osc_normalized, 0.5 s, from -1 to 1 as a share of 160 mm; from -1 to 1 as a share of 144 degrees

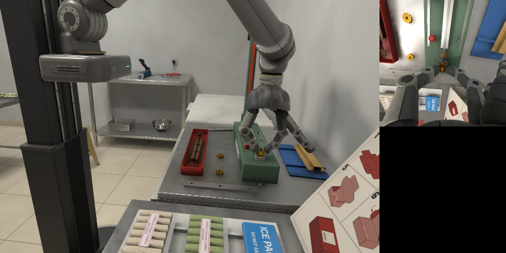R 646 -142 104, 0 0 -100, 100 4 0, 13, tips 0 -19 176, 30 125 157, 0 18 178, -30 122 159. Base. Camera 499 -794 366, -10 94 -32, 99 11 3

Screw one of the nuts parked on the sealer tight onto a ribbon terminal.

[-0.007, -0.004, -0.002, 0.001, 0.001, -0.431, 0.83, 0.000, 0.000, 0.000, 0.000, 0.000, 0.000, 0.000, 0.000, 0.000, 0.000, 0.000, 0.000, 0.000, 0.000, 0.000]
